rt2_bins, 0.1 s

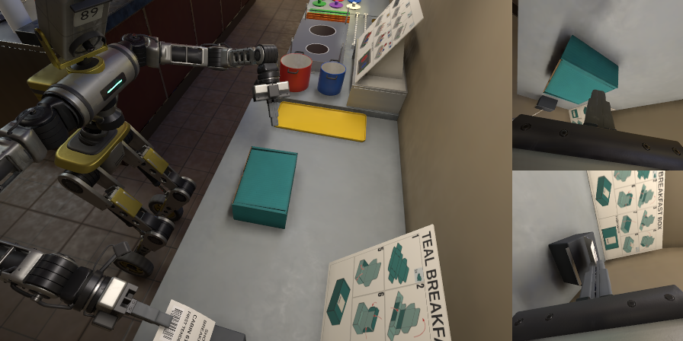R 527 -533 160, 88 2 -48, 48 1 88, 0. L 592 99 155, 29 -54 -79, 88 47 0, 0. Base. Camera 735 -637 753, -18 64 -74, 96 27 0

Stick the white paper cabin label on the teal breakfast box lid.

0 128 128 129 128 128 128 255 128 128 128 128 128 128 254 128 128 128
